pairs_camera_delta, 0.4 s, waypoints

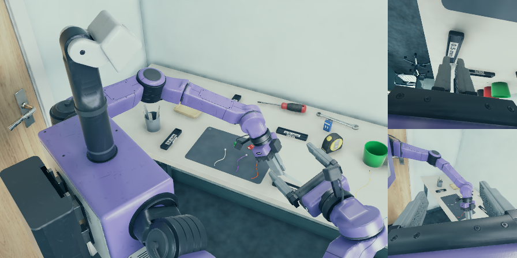R 219 76 939, -43 -52 74, 81 -59 6, 94. L 283 136 1420, 50 80 33, 50 -57 65, 12. Base. Camera 1104, -3 -76 -65

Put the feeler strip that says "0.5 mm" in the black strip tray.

R: position x=+0 y=+0 z=+0 | L: position x=+5 y=+10 z=+5 rotation rx=+0.0 ry=-0.4 rz=-0.4 grip=-4 | base forward=+0 left=+0 turn_left=+0.0
